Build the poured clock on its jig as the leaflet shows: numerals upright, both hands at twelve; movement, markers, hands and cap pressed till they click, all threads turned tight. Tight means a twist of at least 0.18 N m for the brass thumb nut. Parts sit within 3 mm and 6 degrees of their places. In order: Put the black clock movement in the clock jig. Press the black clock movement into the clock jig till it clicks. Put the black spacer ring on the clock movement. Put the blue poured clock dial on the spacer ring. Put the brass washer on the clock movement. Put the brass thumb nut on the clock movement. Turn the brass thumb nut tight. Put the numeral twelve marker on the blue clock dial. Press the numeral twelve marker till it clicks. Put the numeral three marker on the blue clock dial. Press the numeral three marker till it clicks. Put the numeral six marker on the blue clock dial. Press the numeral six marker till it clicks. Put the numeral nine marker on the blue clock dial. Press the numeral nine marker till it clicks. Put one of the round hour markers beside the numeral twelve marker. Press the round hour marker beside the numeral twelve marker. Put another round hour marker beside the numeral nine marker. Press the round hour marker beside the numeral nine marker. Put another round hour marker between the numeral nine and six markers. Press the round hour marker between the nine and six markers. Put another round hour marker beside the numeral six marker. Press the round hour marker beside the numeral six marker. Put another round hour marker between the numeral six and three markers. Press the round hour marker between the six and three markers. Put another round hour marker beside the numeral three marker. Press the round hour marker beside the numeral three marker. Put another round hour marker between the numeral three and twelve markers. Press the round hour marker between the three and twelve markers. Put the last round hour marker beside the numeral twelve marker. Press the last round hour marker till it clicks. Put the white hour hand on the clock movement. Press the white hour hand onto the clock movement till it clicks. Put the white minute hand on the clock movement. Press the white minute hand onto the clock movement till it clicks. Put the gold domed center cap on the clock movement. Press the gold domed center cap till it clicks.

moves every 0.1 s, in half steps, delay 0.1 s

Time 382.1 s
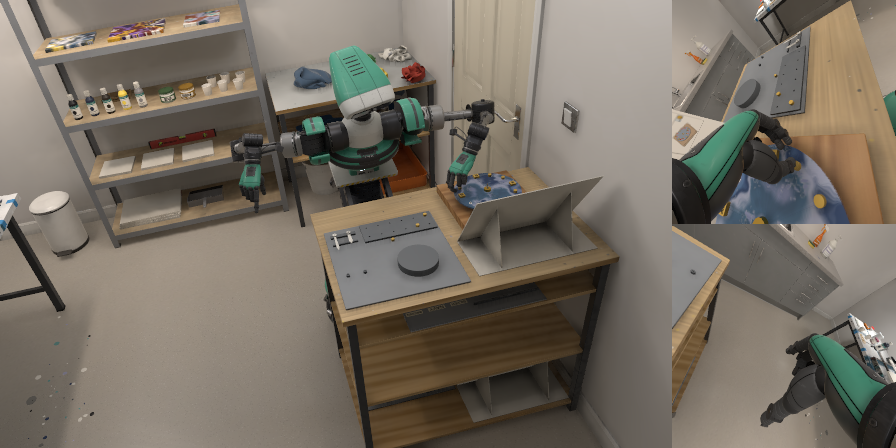C536 R399770662500600500486500401070t515488623i516602625m506544574r490540566l478539560e371764752 L582793688501600500575499566019t515469624i523435625m506435625r490460566l479461560e626764779

L501518498
Lt499504502
hold
Lt499504502
Lt499504501
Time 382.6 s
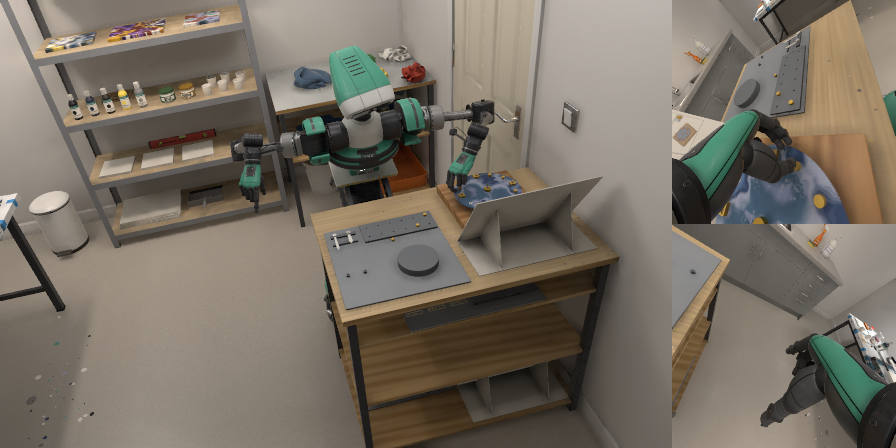C536 R399770662500600500486500401070t515488623i516602625m506544574r490540566l478539560e371764752 L582793688501600500575499566019t515470624i523435625m506435625r490460566l479461560e626764779

L503516499t499505501
L503506499
L501494498
L491488491t499505501
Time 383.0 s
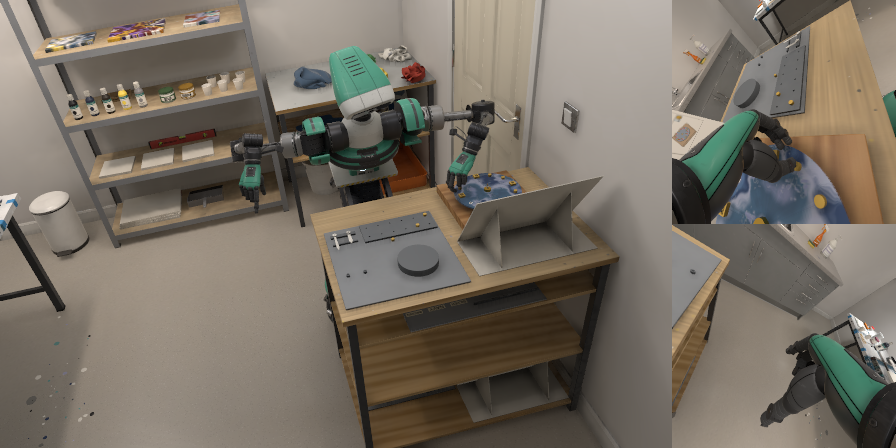C536 R399770662500600500486500401070t515488623i516602625m506544574r490540566l478539560e371764752 L582792688501600501575499566020t515470625i523435625m506435625r490460566l479461560e626764779

L476484480t499506500i500498500m500498500
L453488463t500501499e499516442
L434494447t500498499
L422498437
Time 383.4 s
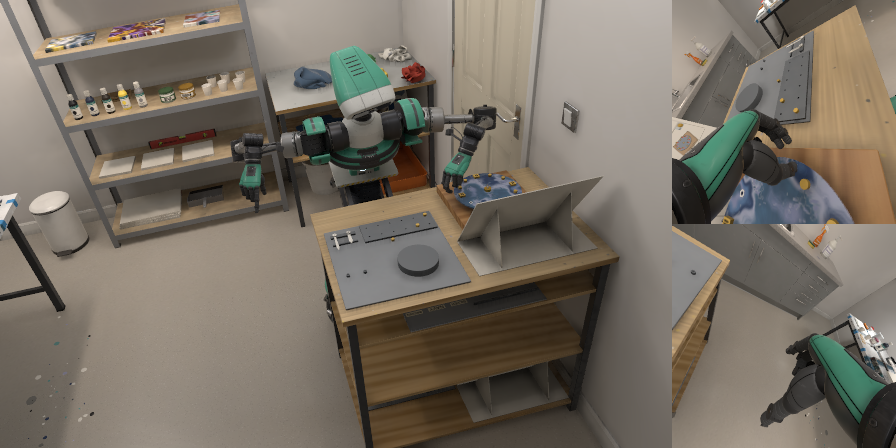C536 R400769662500600500486500401070t515488623i516602625m506544574r490540566l478539560e371764752 L575790683500600501575500566027t514476625i523434625m506433625r490460566l479461560e626766772

L418502435
L416500434498500499500
L417500432
L417502432e459506410
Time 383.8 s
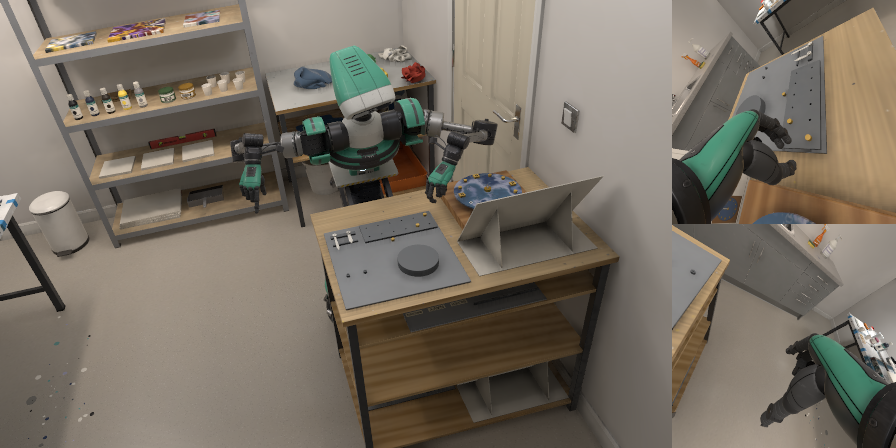C536 R400769661500600500486500401070t515488623i516602625m506544574r490540566l478539560e371764752 L555790667500600501575499566025t515474625i523433625m506433625r490460566l479461560e618772746

L420510436
L433530446
L449550458
L472552476
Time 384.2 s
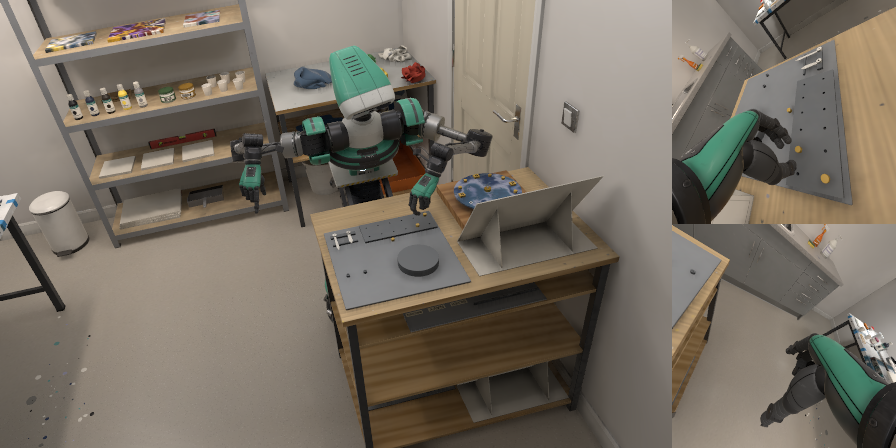C536 R399770661500600500486500401070t515488623i516602625m506544574r490540566l478539560e371764752 L542794657500600501575499566025t515473625i523433625m506433625r490460566l479461560e611773734

L489544490
L498526499
L501512503
hold
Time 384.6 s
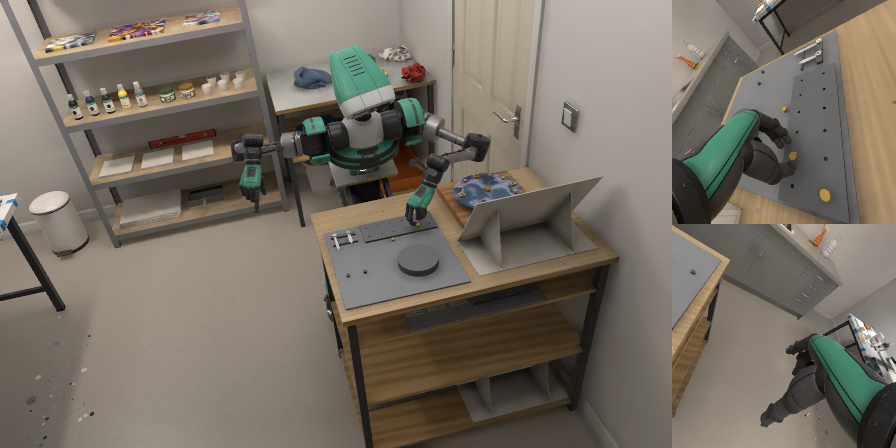C536 R400769661500600500486500401070t515488623i516602625m506544574r490540566l478539560e371764752 L539802655500600500575500566025t515473625i523433625m506433625r490460566l479461560e609777732

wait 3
L500500500
hold
hold
L500502500
L500506500
L500510500
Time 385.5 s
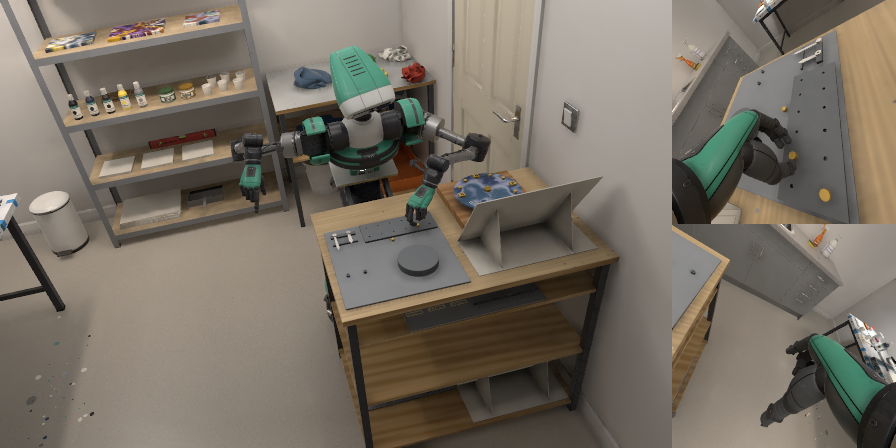C536 R400770661500600500486500401070t515488623i516602625m506544574r490540566l478539560e371764752 L539802655500600500575500566025t515473625i523433625m506433625r490460566l479461560e609777732

L502512501
L502512501
L500512500
L500510500
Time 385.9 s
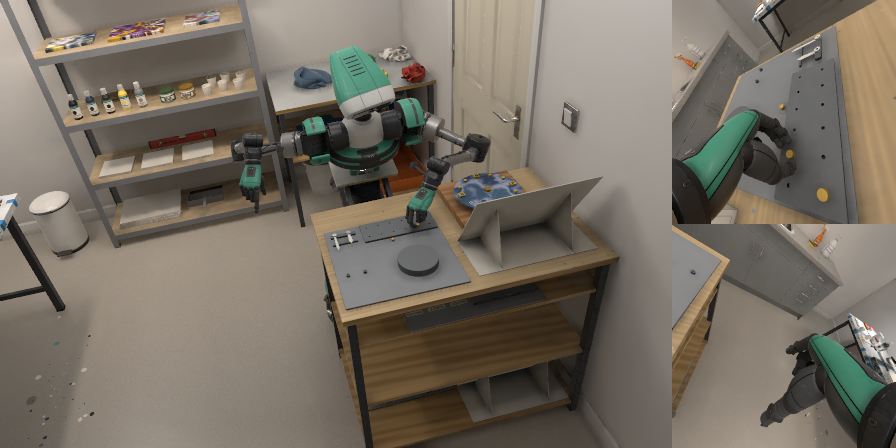C536 R400770661500600500486500401070t515488623i516602625m506544574r490540566l478539560e371764752 L540805655500600500575500566025t515473625i523433625m506433625r490460566l479461560e609779733

L500508500
L500506500
L500508500
L500500500
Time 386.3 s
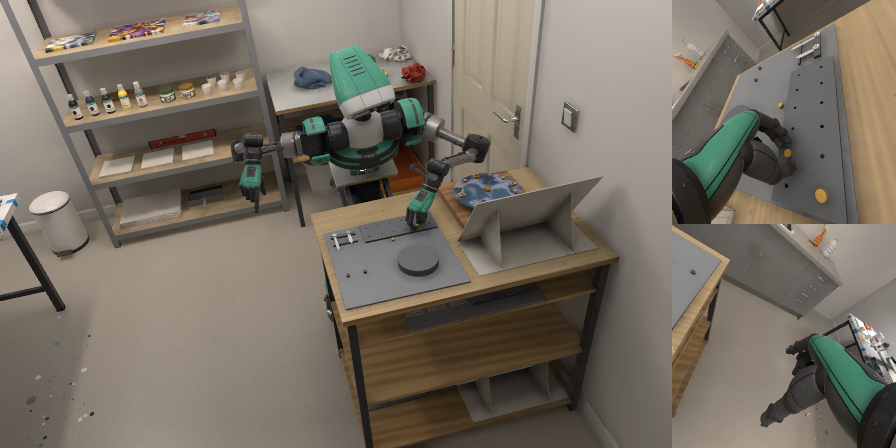C536 R400770661500600500486500401070t515488623i516602625m506544574r490540566l478539560e371764752 L539806655500600500575500566025t515474625i523433625m506433625r490460566l479461560e609779733

Lt501500500
Lt501500500
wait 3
Lt500497500i500502500m500502500
Lt500494500i500504500m500504500
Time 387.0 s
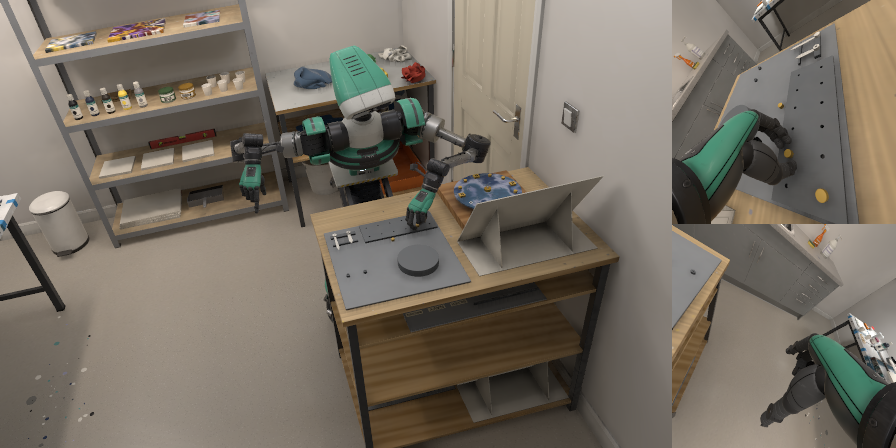C536 R400770661500600500486500401070t515488623i516602625m506544574r490540566l478539560e371764752 L539806655500600500575500566025t515474624i523433625m506433625r490460566l479461560e609779733

Li500505500m500504500
Lt500495500i500505500m500505500
Lt500495500i500505500m500505500
L500500500t500495500i500505500m500505500
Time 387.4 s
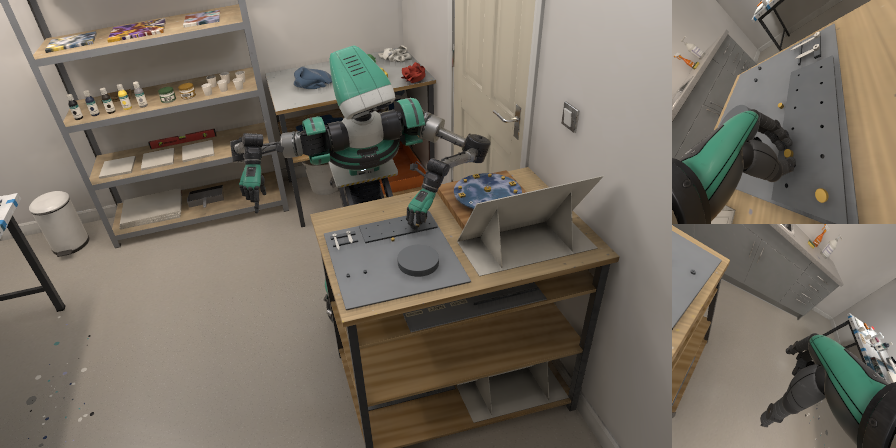C536 R400770661500600500486500401070t515488623i516602625m506544574r490540566l478539560e371764752 L540806655500600500575500566015t515469625i523438625m506438625r490460566l479461560e609779733

Lt500498499i500501500m500501500
Lt500494498i500502499m500502499r500500499l500500499
Lt501490497i499504499m500504498r500500497l500500497
Lt501488496i499505498m500505498
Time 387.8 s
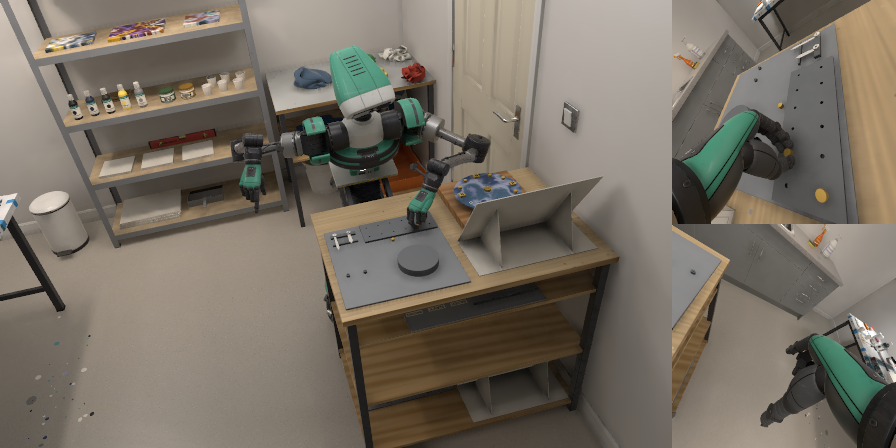C536 R400770661500600500486500401070t515488623i516602625m506544574r490540566l478539560e371764752 L540806655500600500575500566008t515465624i523442625m506441625r490460566l479461559e609779733

Lr500500497l501500497
Lt501490497r500500497
Lr500500497l501499498
Lr500500497l500500498
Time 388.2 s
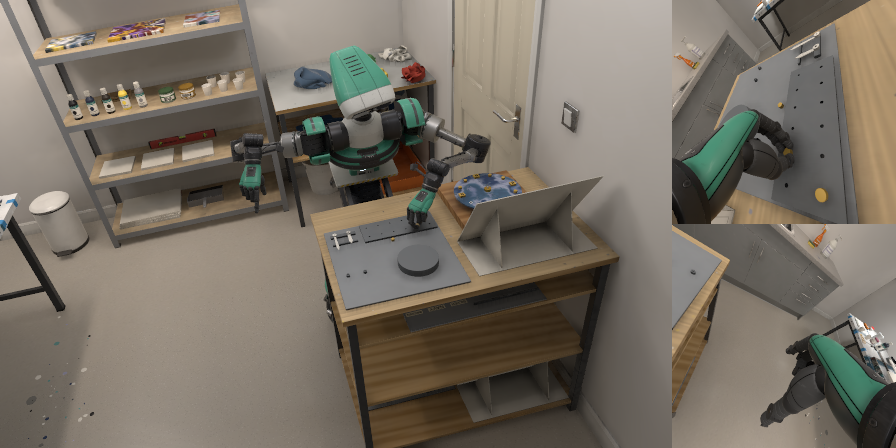C536 R400770661500600500486500401070t515488623i516602625m506544574r490540566l478539560e371764752 L540806655500600500575500566006t515463624i523443625m506442625r491460562l479461556e609779733

Lr500500497l500500498
L500498500
L500492500t500490497r499499498l500499498
L500482500
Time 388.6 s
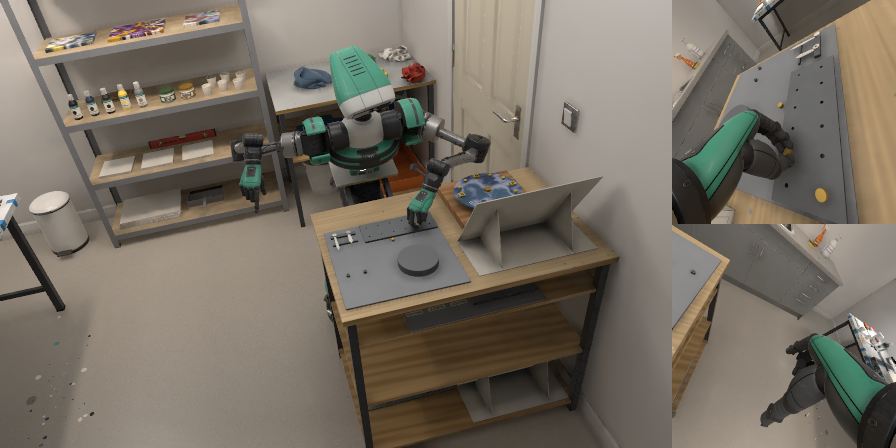C536 R400770661500600500486500401070t515488623i516602625m506544574r490540566l478539560e371764752 L540806655500600500575500566006t515463624i523443625m506442625r491460559l479461553e609779733

L498468499
L502456501m500505498r500499499l500499499
L514436504
L529424509
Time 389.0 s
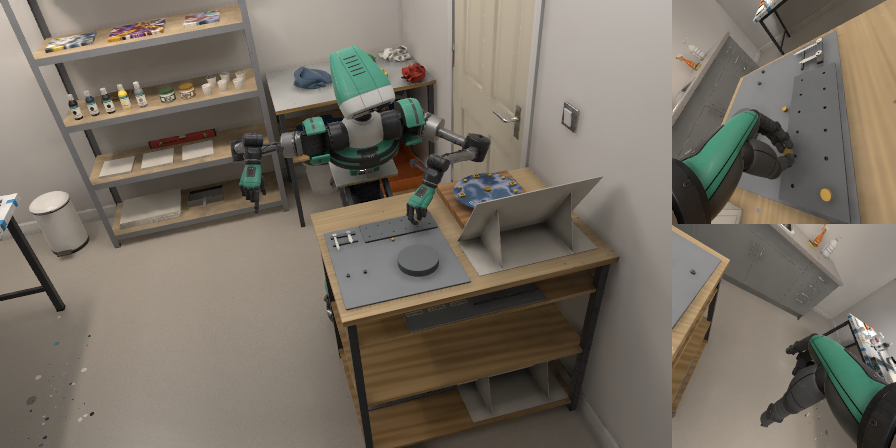C536 R399770661500600500486500401070t515488623i516602625m506544574r490540566l478539560e371764752 L540800655500600500575500566006t515463624i523443625m506442625r490459557l479459552e609777732

L559440515r500499499l500499499
L589468522
L606490528
L610496530e537490566
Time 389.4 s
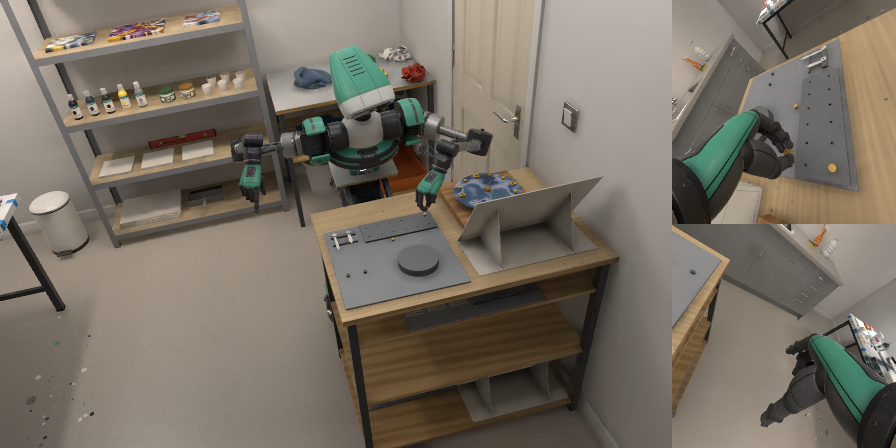C536 R399770661500600500486500401070t515488623i516602625m506544574r490540566l478539560e371764752 L551789657500600500575500566006t515463624i523443625m507442625r490458556l478458551e613773736

L608500529e532488564
L606498528e527490559
L602502528e521496554
L596504525e516494545
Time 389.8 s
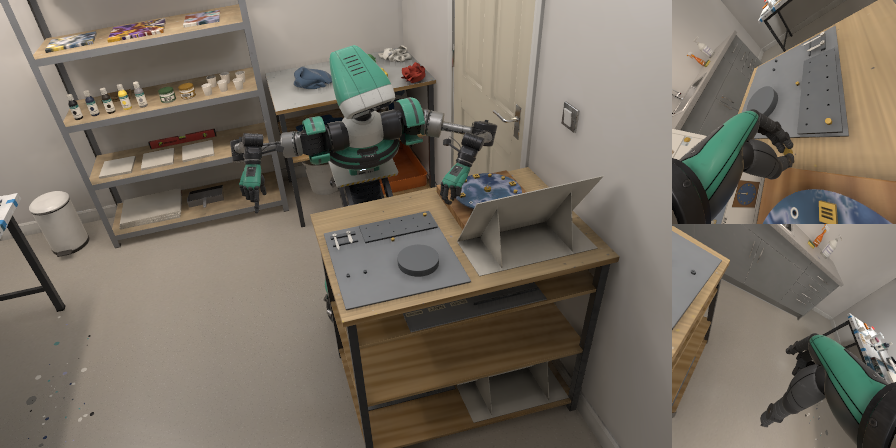C536 R400770662500600500486500401070t515488623i516602625m506544574r490540566l478539560e371764752 L574788663500600500575500566006t515463624i523443625m507442625r490458556l478458551e620771750

L573508519e511494534
L545516512e506498520
L520512505
L508506502
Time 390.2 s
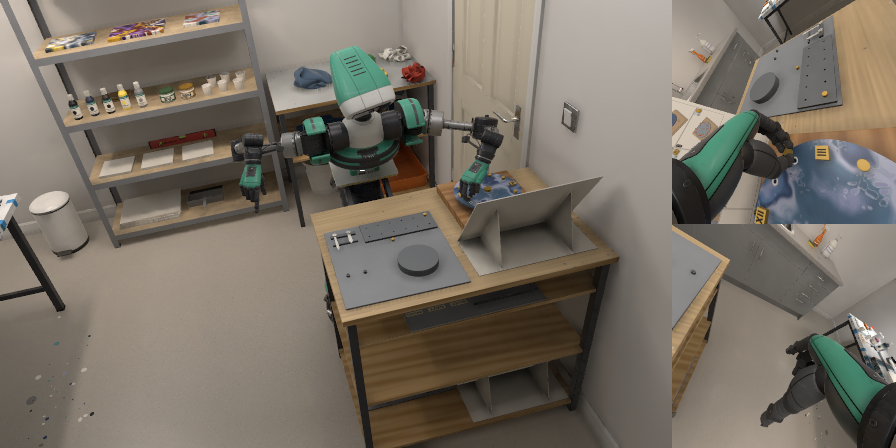C536 R400769661500600500486500401070t515488623i516602625m506544574r490540566l478539560e371764752 L590791667500600500575500566006t515463624i523443625m507442625r490458556l478458551e623770758

hold
hold
hold
hold
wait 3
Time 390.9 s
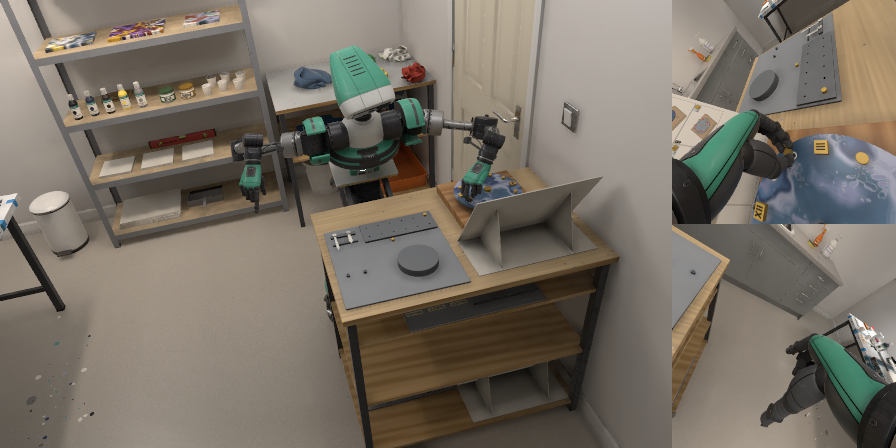C536 R400770661500600500486500401070t515488623i516602625m506544574r490540566l478539560e371764752 L591791667500600500575500566006t515463624i523443625m507442625r490458556l478458551e623770758

L502500501
L503502504
L503506504
L501508503
L502508501
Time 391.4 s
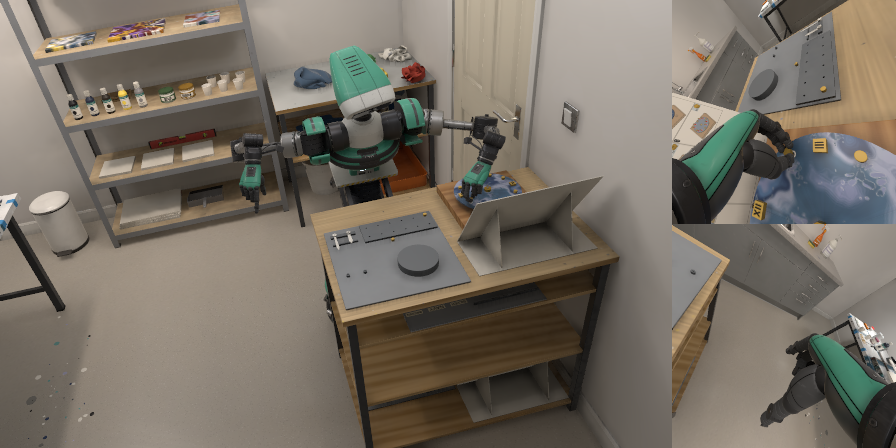C536 R400770661500600500486500401070t515488623i516602625m506544574r490540566l478539560e371764752 L591792667500600500575500566006t515463624i523443625m507442625r490458556l478458551e623771759

L500508500
L500508500
L500508500
L500506500
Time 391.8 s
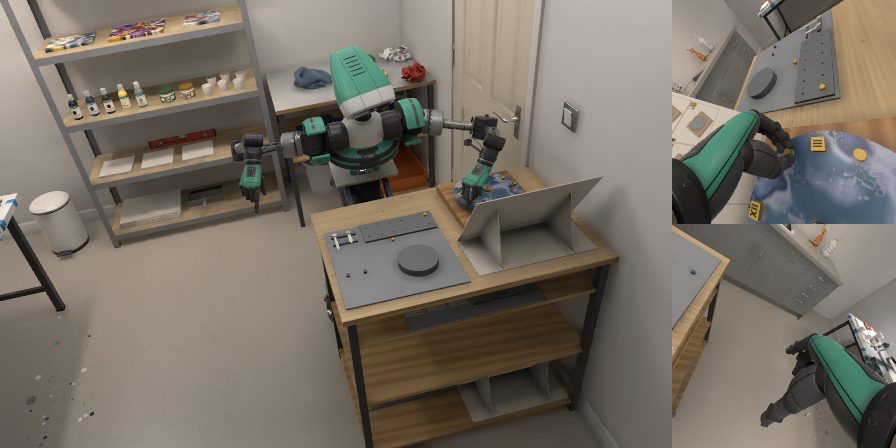C536 R400770661500600500486500401070t515488623i516602625m506544574r490540566l478539560e371764752 L591794667500600500575500566006t515463624i523443625m507442625r490458556l478458551e623771759

hold
hold
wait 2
L500498500t500493498i500503499m499504498r500499500
Lt500498500i500501500m500501500
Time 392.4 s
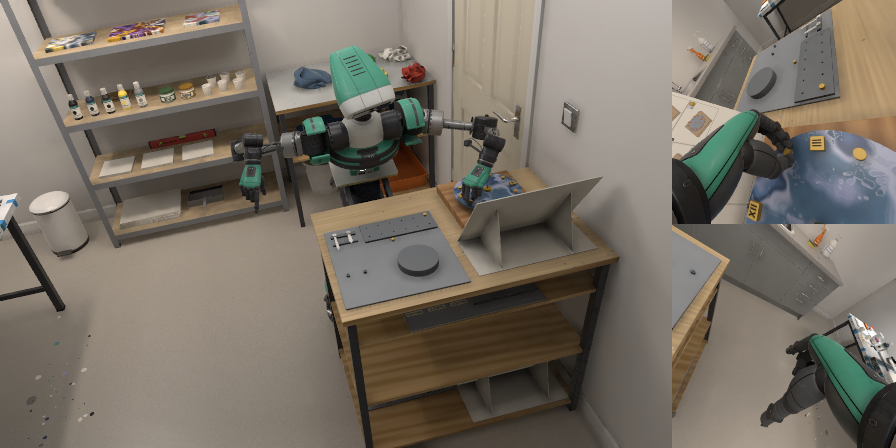C536 R400770661500600500486500401070t515488623i516602625m506544574r490540566l478539560e371764752 L591794667500600500575500566006t515463624i523443625m506442625r490458556l478458551e623771759

Lt500501500i500499500m500499500r500501500
Lt500501500i500498500m501498500r500501500
Lt500501500i500498500m500498500
Lt500502500i500497500m500497500
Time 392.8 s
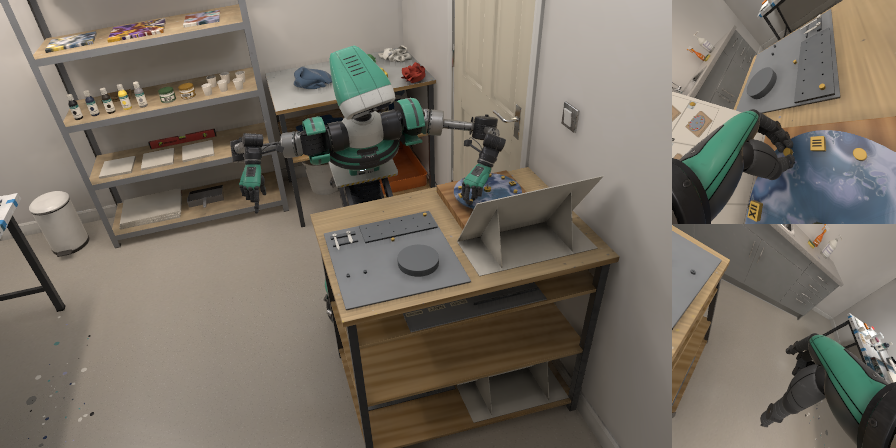C536 R400770661500600500486500401070t515488623i516602625m506544574r490540566l478539560e371764752 L591794667500600500575500566009t515465624i524441625m507440625r490458556l478458551e623771759

Lt500505500i500495500m500496500r500500501l500501501
Lt500505500r500501504l501503503
Lm500498500l501502505
Lt500502500r500501507l500501503
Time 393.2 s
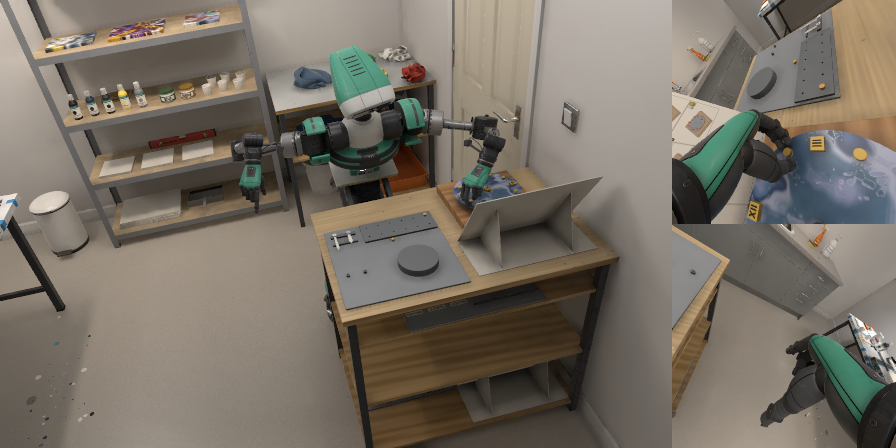C536 R400770661500600500486500401070t515488623i516602625m506544574r490540566l478539560e371764752 L591794667500600500575500566018t515470624i524437625m507436625r490459559l479460553e623771759

L499496502l500499504
L499486502i500499500l500500503
L500476500r500500502
L496480494l500500502
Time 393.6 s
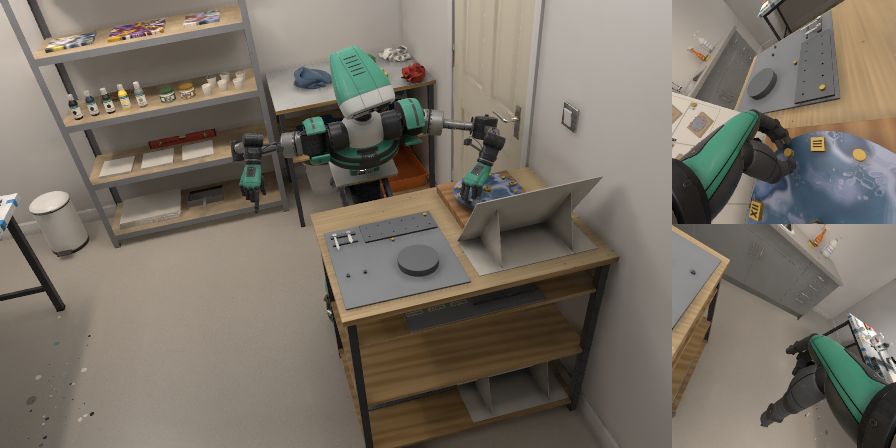C536 R400770661500600500486500401070t515488623i516602625m506544574r490540566l478539560e371764752 L591793667500600500575500566020t515471624i524436625m507436625r490460564l478460557e623771759

L492490489r500500501l500500501
L484498482l500500501
L481502475l501501501
L484504482
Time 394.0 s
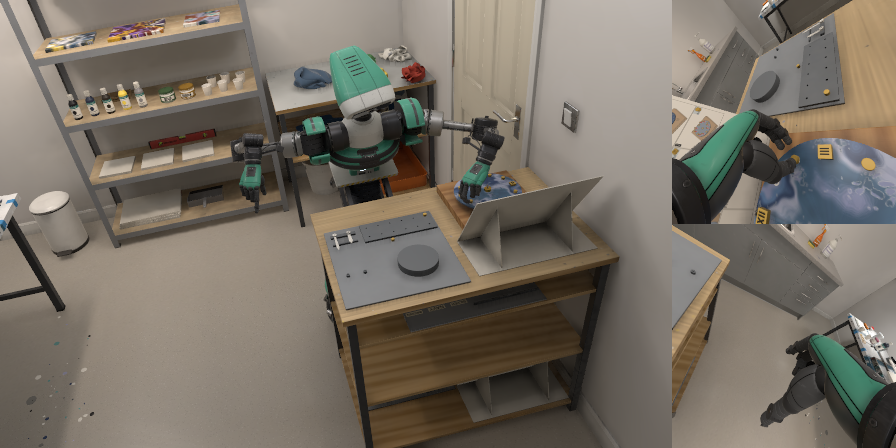C536 R400770661500600500486500401070t515488623i516602625m506544574r490540566l478539560e371764752 L588791664500600500575500566020t515471624i524435625m507436625r490460566l478461559e622771754

L494506493
L500508500
L501508503
L499508502
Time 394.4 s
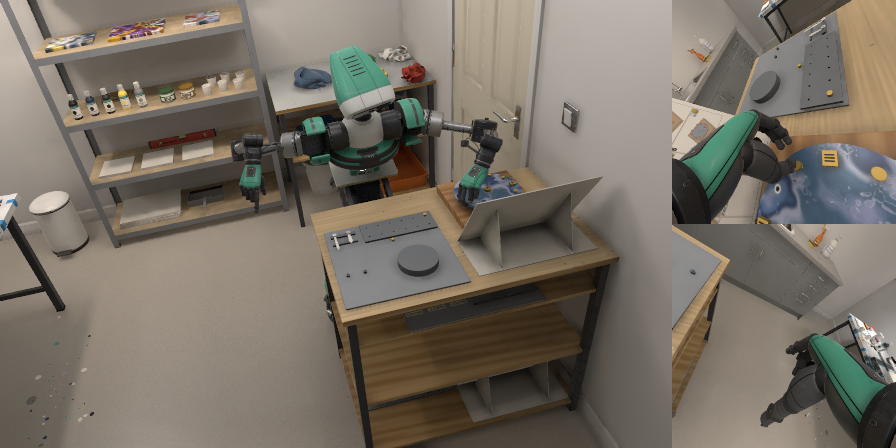C536 R400770661500600500486500401070t515488623i516602625m506544574r490540566l478539560e371764752 L587792663500600500575500566020t515471624i524435625m507436625r490460566l479461560e622772754

L500512500
L502514501
L502518501
Lt500502501
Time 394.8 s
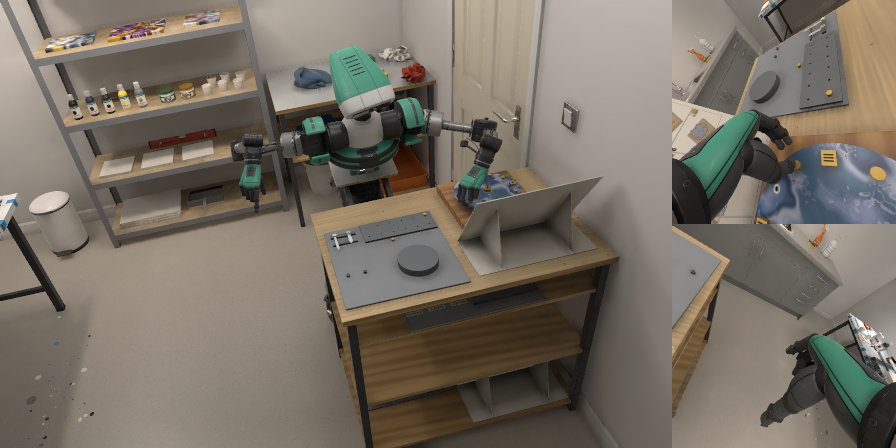C536 R399770662500600500486500401070t515488623i516602625m506544574r490540566l478539560e371764752 L587792663501600500575500566019t515470624i524435625m507436625r490460566l479461560e622772754

hold
hold
L501504498
L500494500t501503501
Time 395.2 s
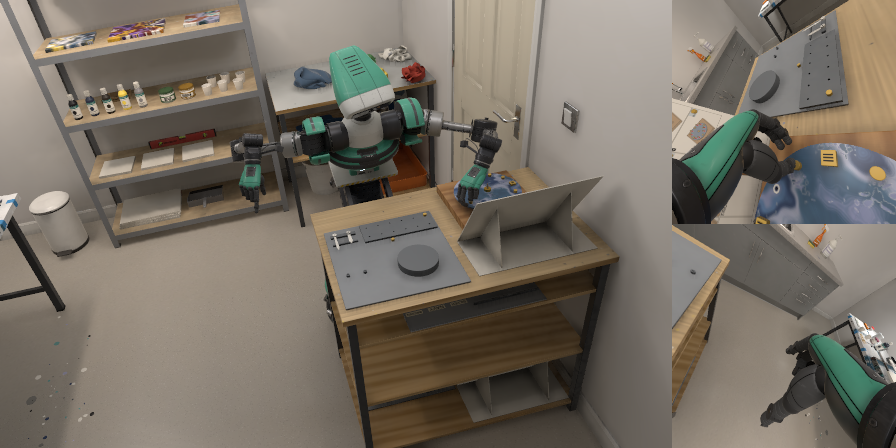C536 R399770662500600500486500401070t515488623i516602625m506544574r490540566l478539560e371764752 L587792663501600500575499566019t514470624i524435625m507436625r490460566l479461560e622772754

L490486502
L473482505t501504500i500498500m500498500
L447486510499492502500t500502500
L423494514500482500500t500500499
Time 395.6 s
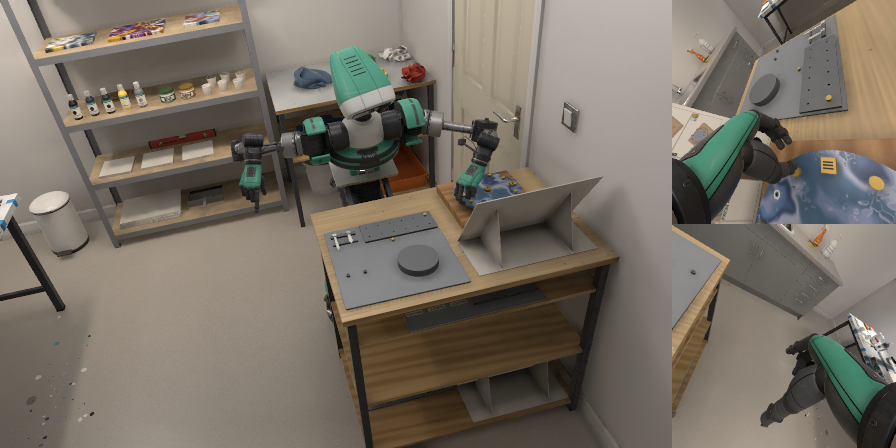C536 R400769661500600500486500401070t515488623i516602625m506544574r490540566l478539560e371764752 L584790664500600500575500567024t515474625i524434625m507435625r490460566l479461560e621772753

L408500516500478500500e500494500
L402500516500480500500e498494490
L399504517500480500500
L402512516500480500500
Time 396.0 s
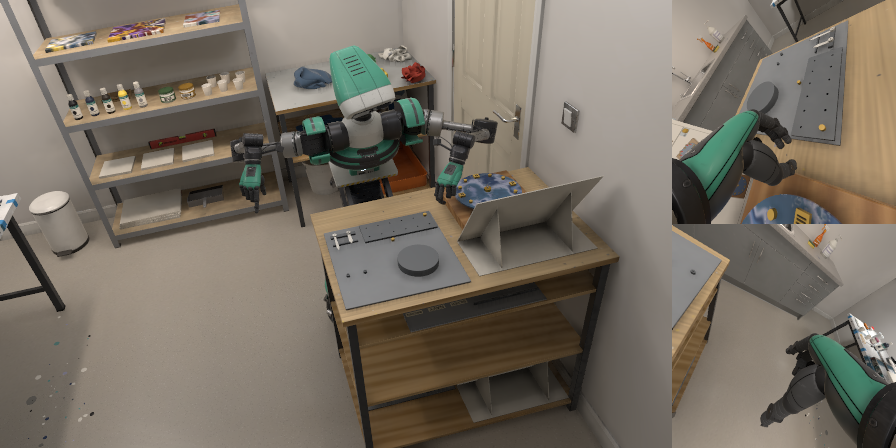C536 R400770662500600500486500401070t515488623i516602625m506544574r490540566l478539560e371764752 L565790667501600500564499577024t516473624i524433625m507434625r490460566l479461560e621771753

L419530513499484502500
L439550511499490502500
L468552507500494500500
L488540503
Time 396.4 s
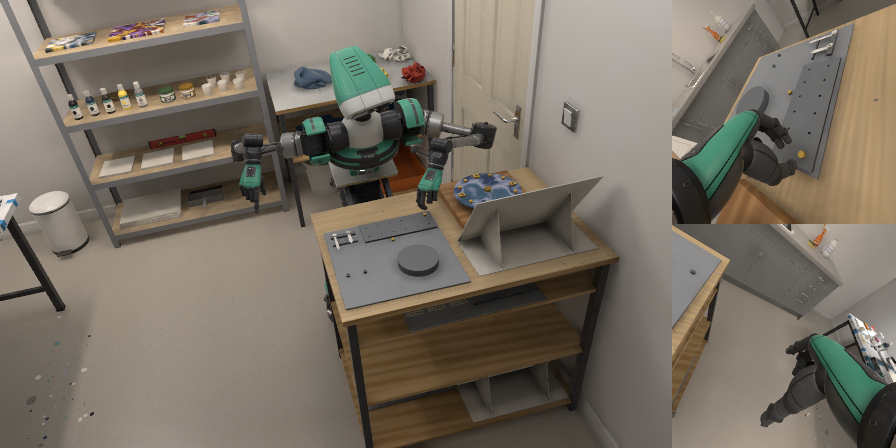C536 R399770661500600500486500401070t515488623i516602625m506544574r490540566l478539560e371764752 L549797670500600500556500583024t516473624i524433625m507434625r490460566l479461560e619773748

L499524502
L502512501
hold
L500500500
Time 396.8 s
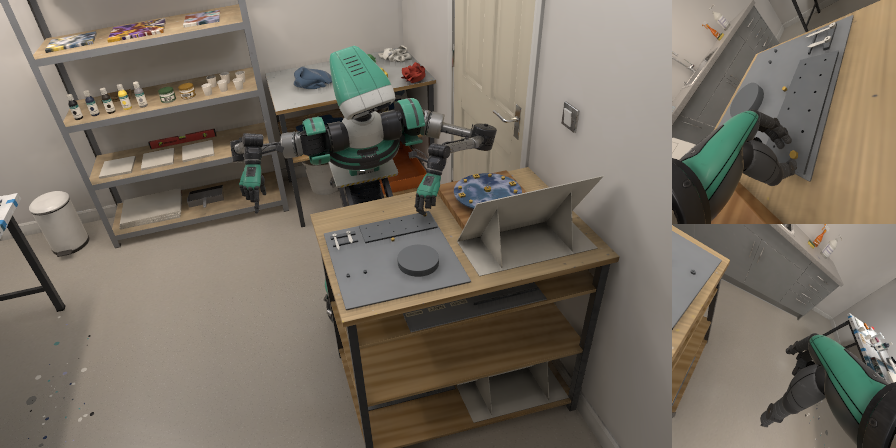C536 R400769661500600500486500401070t515488623i516602625m506544574r490540566l478539560e371764752 L548802670500600500555500583024t516473624i524433625m507434625r490460566l479461560e619775749

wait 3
L500502500
L500506500
L500510500
L499510502
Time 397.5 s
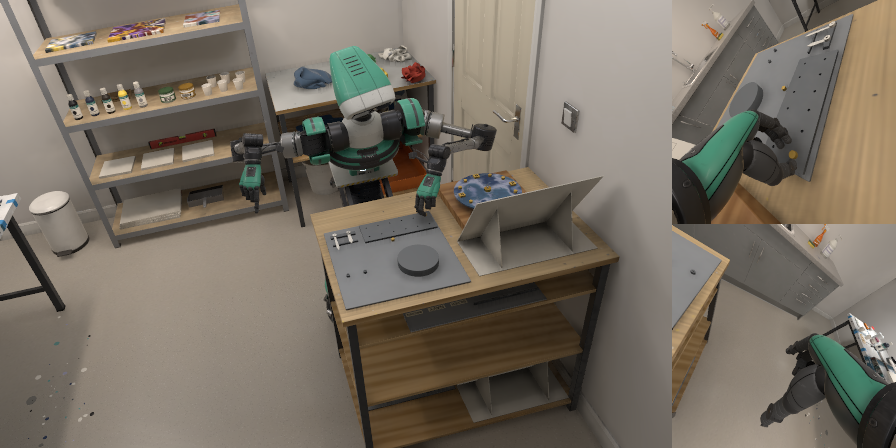C536 R400770661500600500486500401070t515488623i516602625m506544574r490540566l478539560e371764752 L548803670500600500555500583024t516473624i524433625m507434625r490460566l479461560e619776749

L499510502
L500510500
L500510500
L500508500
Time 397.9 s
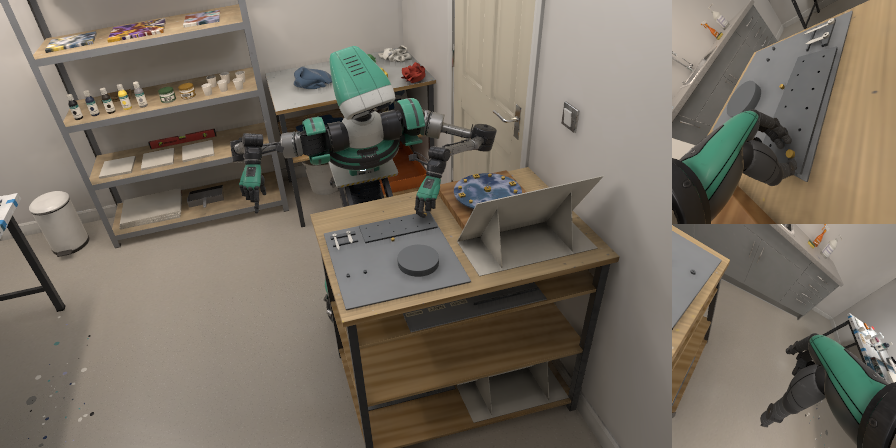C536 R400770661500600500486500401070t515488623i516602625m506544574r490540566l478539560e371764752 L548805670500600500555500583024t516473624i524433625m507434625r490460566l479461560e619776749

L500508500
L500508500
L500506500
L500500500i500500501
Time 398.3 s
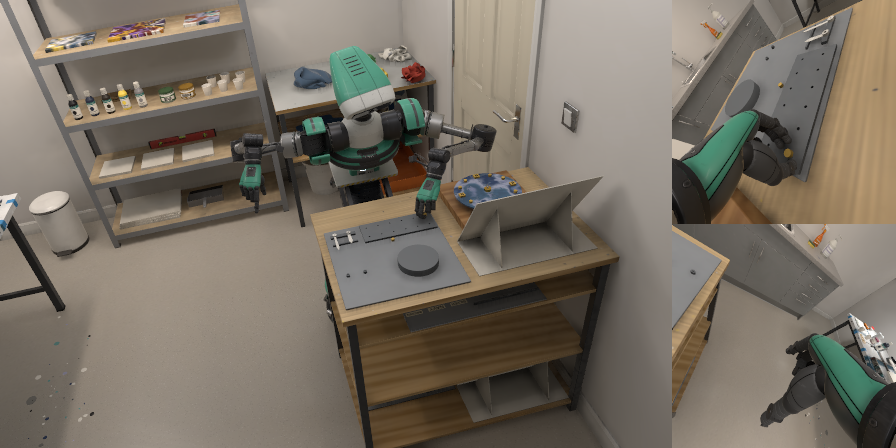C536 R400769662500600500486500401070t515488623i516602625m506544574r490540566l478539560e371764752 L548806670500600500555500583024t515473624i524433625m507434625r490460566l479461560e619777750

Lt500497500m500501500
L500500500t500493498i500502499m500503499r500499498l500500498
Lt500490498i499504499m499504499r500500497
Ll501500497
Lr500500497
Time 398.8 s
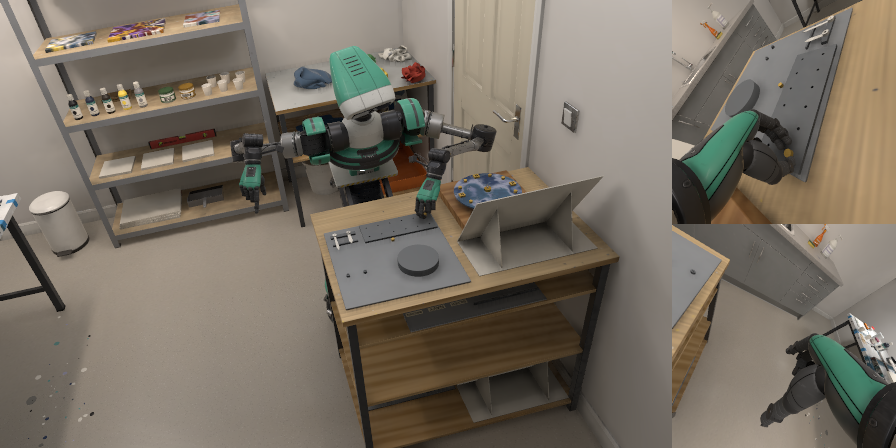C536 R400770661500600500486500401070t515488623i516602625m506544574r490540566l478539560e371764752 L548806670500600500555500583016t516467623i523436624m506436624r491460564l479461558e619777749

Lt499508502i501500501m500500501r499500503l500500502
Li501502501m501502501
Lm501503501
Li500504500m500504500l500500501
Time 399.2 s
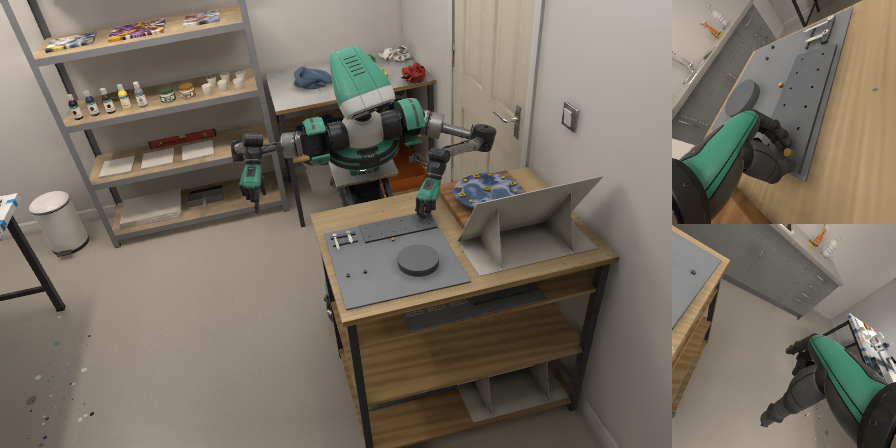C536 R400770661500600500486500401070t515488623i516602625m506544574r490540566l478539560e371764752 L548806670500600500555500583017t515470624i523438625m506438625r490460565l479461559e619777750

L499500502t501499500m500502500
Lt501493499i500502499m500501499r500500499
Lt501489498i499503499m500502499r500500497l500500498
Lt501488497i499504499m500504498l501500497
